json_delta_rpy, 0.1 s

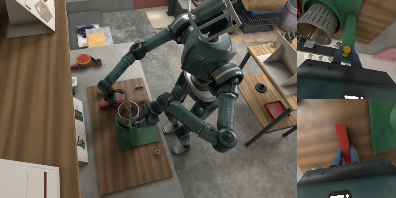R 551 -89 879, -24 4 -97, 14 99 1, 22. L 506 203 1099, 56 -8 -82, 15 99 1, 24. Base. Camera 691 644 2050, -25 -49 -83, -92 39 5

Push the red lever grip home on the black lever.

{"right": {"position": {"x": 0.3, "y": -0.1, "z": -0.4}, "grip": 0.00}, "left": {"grip": 0.00}}
